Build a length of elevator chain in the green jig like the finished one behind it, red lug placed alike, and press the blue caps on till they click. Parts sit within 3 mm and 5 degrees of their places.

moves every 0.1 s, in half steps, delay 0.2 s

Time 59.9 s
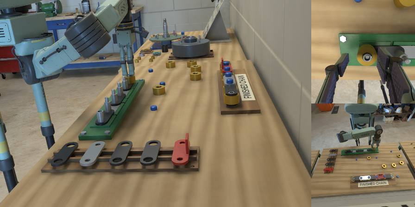C520 R472576575500600500485500401056e457530489

R555508592
R555510594
R555510592
R557510594e543510593
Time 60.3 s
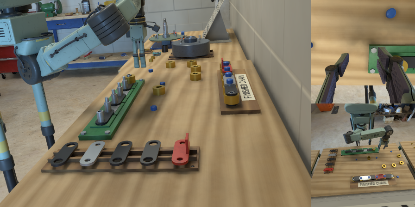C520 R483576593499600500485500401056e468527508

R557510594
R555512592
R555510594
R558510596
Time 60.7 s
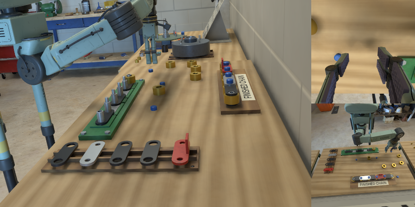C520 R493578610499600500485500401056e474528522

R557510594
R551510583
R542508571
R529508547
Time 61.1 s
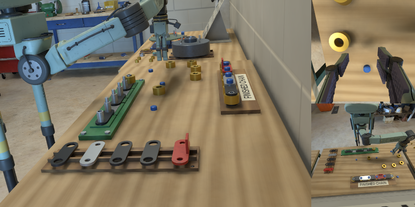C520 R504579629499600500485499401056e478530543

R515504521
hold
hold
hold
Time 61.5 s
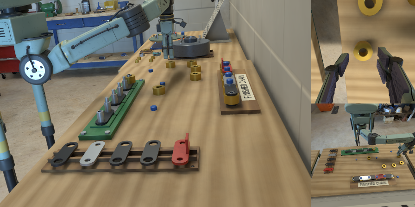C520 R510581639499600500485500401056e478532556

R500526500
R500550500
R502556500
R502542498
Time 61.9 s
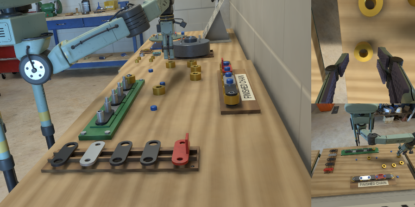C520 R510582639500600500485500401056e479533555

R500524498
hold
hold
hold
